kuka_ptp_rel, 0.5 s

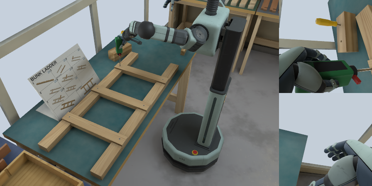R joints 137 89 50 92 52 -3 -51, 503 -481 236, 20 42 -89, 91 -42 0, 78, tips 12 -6 104, 18 84 105, 3 84 106, -10 85 103. L joints 123 46 46 111 27 15 -92, 570 190 215, 41 25 -88, -61 79 -6, 36, tips 11 -20 105, 21 -68 106, 3 -68 107, -12 -94 100. Torso joints 812. Base. Camera -225 1417 1102, 35 -66 -67, -89 -46 0

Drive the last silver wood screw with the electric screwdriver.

L: PTP_REL {A1 -0.20, A2 -0.17, A3 -0.01, A4 -0.18, A5 -0.14, A6 0.05, A7 -0.01}
L: GRIP(20.8)
